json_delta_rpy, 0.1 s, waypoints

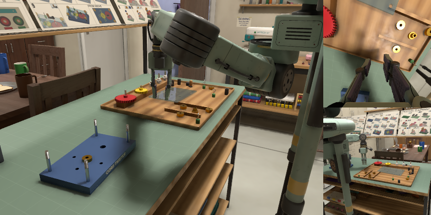R 575 23 101, 0 2 -100, -95 -32 0, 33. Base. Camera 166 795 384, 43 -83 -36, -88 -47 0

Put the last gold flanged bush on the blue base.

{"arm": {"position": {"x": -41.2, "y": -68.3, "z": -4.7}, "rotation": {"roll": 10.0, "pitch": 3.8, "yaw": 1.5}}, "base": {"forward": -0.3, "left": -0.1, "turn_left": 0.0}}
